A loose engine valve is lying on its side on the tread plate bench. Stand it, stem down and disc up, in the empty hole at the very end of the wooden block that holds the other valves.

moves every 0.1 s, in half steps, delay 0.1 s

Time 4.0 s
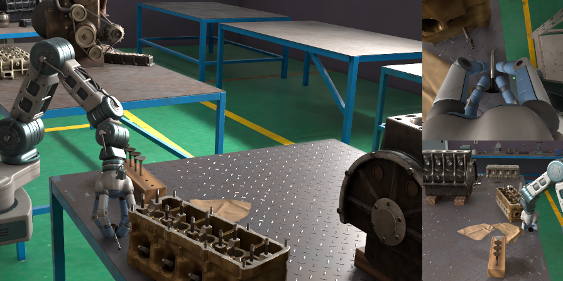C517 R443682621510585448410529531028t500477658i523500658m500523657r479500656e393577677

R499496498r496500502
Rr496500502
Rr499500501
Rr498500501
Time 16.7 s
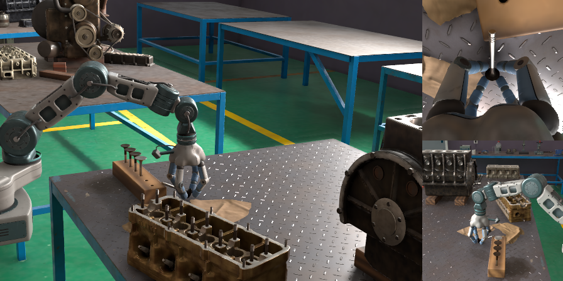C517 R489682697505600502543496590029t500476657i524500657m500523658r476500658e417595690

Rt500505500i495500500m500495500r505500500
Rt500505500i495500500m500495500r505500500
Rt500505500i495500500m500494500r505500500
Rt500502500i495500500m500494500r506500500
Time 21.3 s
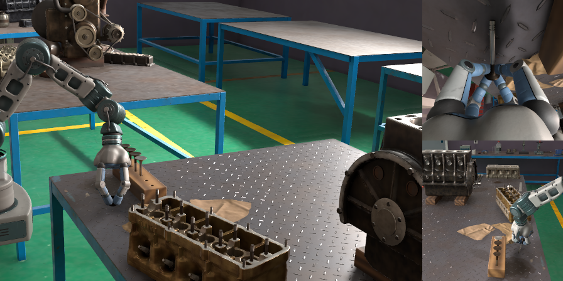C517 R435680670507589456580468449011t500483656i516500656m500513656r487500656e374580695

R500504500t501508496i487497493m503496498r504496498
R500510500t501508496i487497493m503496498r504496498
R500512500t501508496i487497493m503496498r504496498
R500512500t501508496i487496493m503496498r504496498
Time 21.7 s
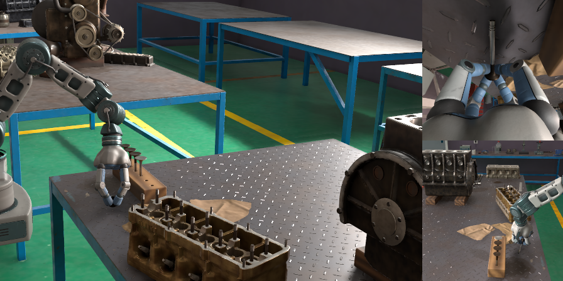C517 R435681670507589456580468449011t500483656i516500656m500513656r487500656e375581695

R500510500i488496493m503496498r504496498
R500510500i488496493m503496498r504496498
R500500500t501507497i488497494m503495498r504496498
Rt501507497i488497494m503495498r504496498
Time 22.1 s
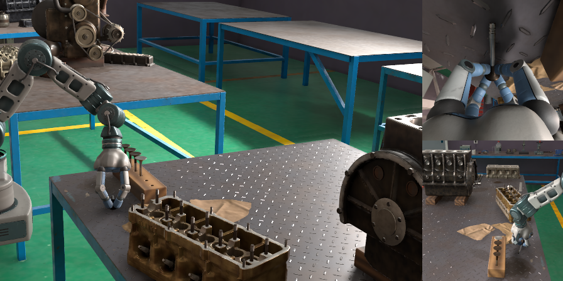C517 R435683670507589456580468449011t500484656i516500656m500514656r486500656e376581695

Rt501507497i488497494m503495498r504496498
Rt501507497i487497494m503495498r504496498
Rt501507497i487497494m504495498r504496499
Rt501507497i487496494m504495498r504496499
Rt501507497i488497494m503496498r504497498
R500498500t500503499i494498498m502498499r502498499
R500496500t500499500i501500500m500501500r500500499
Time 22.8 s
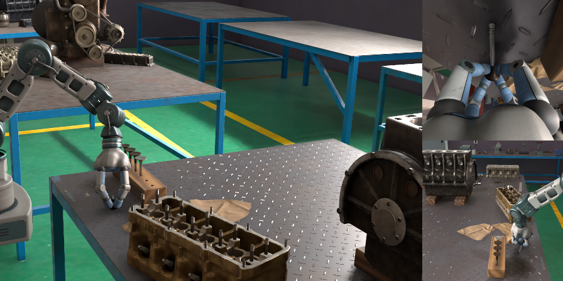C517 R435683670507590456580469449011t500484656i516500656m500514657r486500657e375581695

R501494498t500498500i502500500m500502500r497500500
R501490498t500496500i504500500m500505500r495500500
R500484500t500490500i510500500m500513500r487500500
R500476500t500489500i510500500
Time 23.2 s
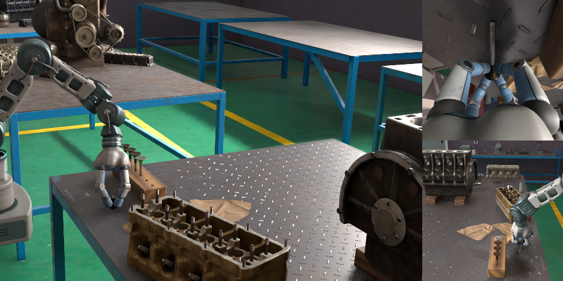C517 R435681670507589456580468449016t500481657i518500657m500516657r484500657e375581695

R500470500504500501500t500494500r491500500
R500464500512500501500t500498501r496500501
R500464500528502504500
R500466500544502507500
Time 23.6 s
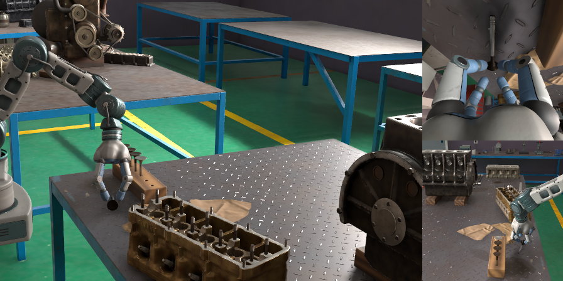C517 R434674670507592462580472447037t500472657i528500657m500528657r473500657e370577691

R501470502554500509500
R501472504557500511500m500500501
R499478510560500509500
R497486516560500509500
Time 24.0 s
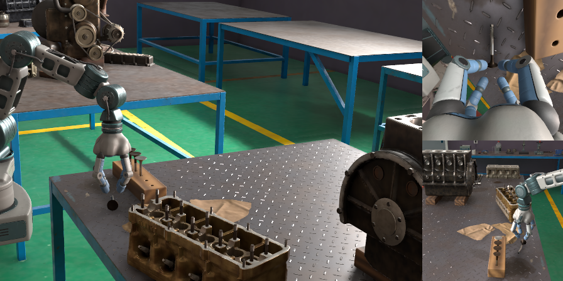C517 R435668672500600498581499441037t500472658i528500657m500528657r472500658e370573682

R495498517559500511500
R495514515559500511500
R497522510556500508500
R498522506546500507500
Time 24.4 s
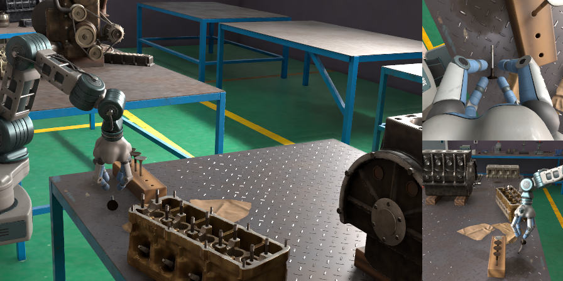C517 R434669677494592538580528447037t500472658i528500657m500528658r472500658e383576671

R499518504532500505500
R499514502520500504500
R500510500510500501500
R500506500
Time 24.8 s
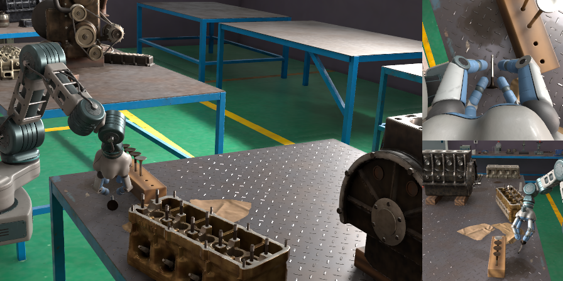C517 R433672678491583556579540454037t500472658i528500657m500528658r472500658e390579663

hold
hold
hold
R500502500t500504500i496500501m500496500r504500500
R500506500
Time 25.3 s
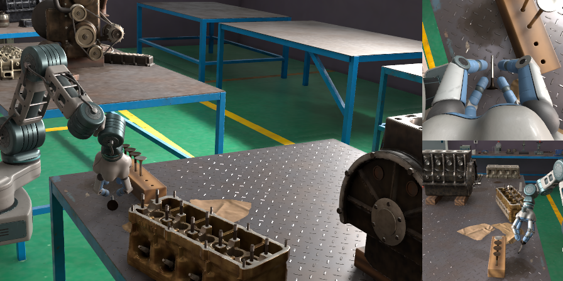C517 R433672678491582556579540454036t500473658i528500657m500527658r473500658e390579663

R500510500i496500500
R500512500t500504499i495500498m500494498r505500498
R500512500t500501500i499500500m500499500r501500500
R500512500
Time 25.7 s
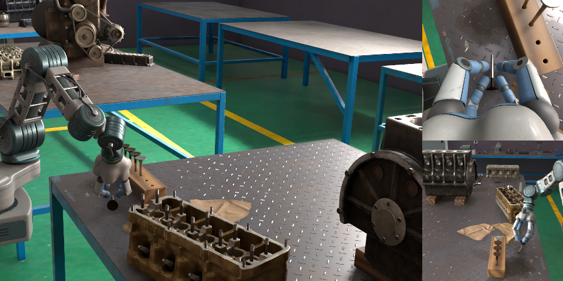C517 R433674678491582557579540454027t500477657i523500657m500523657r477500657e391580663

R499510498
R499510498t500499500e502512494
R500512500m500501500
R499512502
